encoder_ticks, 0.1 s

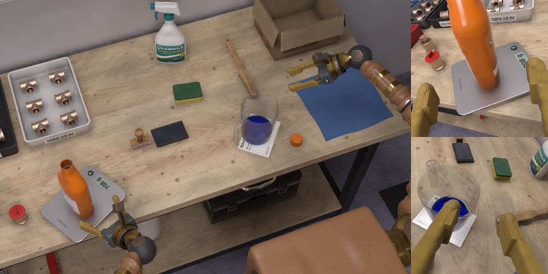R joints 88 45 98 61 132 60 -61, 654 -231 226, 34 76 -56, 91 -41 0, 45. L joints 136 93 26 136 5 65 92, 459 442 161, 86 34 -39, 36 -93 0, 100. Torso joints 462. Camera -336 455 1697, 51 -20 -84, -36 -93 1
3053,2557,3161,2747,3552,2735,1359,45,3593,3101,2349,3598,2104,2790,3098,100,462

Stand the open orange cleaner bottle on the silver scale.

3053,2557,3161,2747,3551,2734,1359,45,3595,3120,2356,3616,2106,2803,3078,100,462
